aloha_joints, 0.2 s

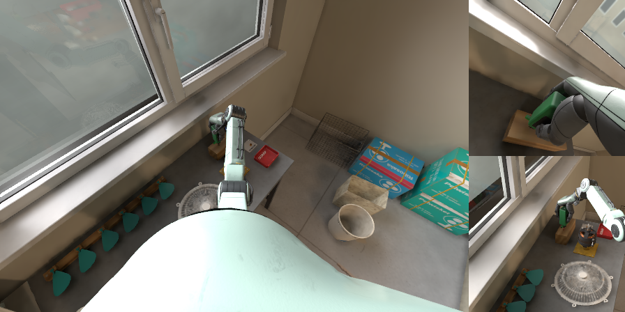R joints 9 33 68 23 -71 -37, 767 -11 159, 0 2 -100, 89 45 1, 35, tips 20 28 149, 31 82 150, 9 83 150, -13 51 67. Torso joints 766. Base. Head -8 56. Camera 98 -10 935, 56 -7 -83, -13 -99 0
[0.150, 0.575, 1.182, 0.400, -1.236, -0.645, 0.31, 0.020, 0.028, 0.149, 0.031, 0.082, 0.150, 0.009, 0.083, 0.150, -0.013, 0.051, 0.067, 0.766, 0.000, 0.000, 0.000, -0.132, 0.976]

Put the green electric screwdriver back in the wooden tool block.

[0.151, 0.571, 1.192, 0.401, -1.238, -0.644, 0.18, 0.024, 0.066, 0.135, 0.029, 0.062, 0.144, 0.007, 0.064, 0.143, -0.013, 0.051, 0.067, 0.766, 0.000, 0.000, 0.000, -0.134, 0.977]
